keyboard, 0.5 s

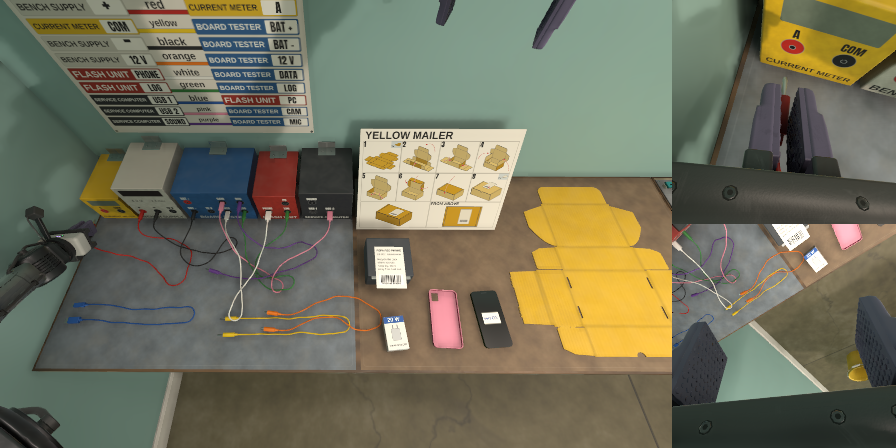R 172 180 355, 0 100 0, 90 0 -43, 94. L -691 743 394, -8 53 85, 100 0 10, 9. Base. Camera 823, 0 88 48, 100 0 0

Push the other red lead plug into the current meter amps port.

L> a1 f15 w27 e5 x9
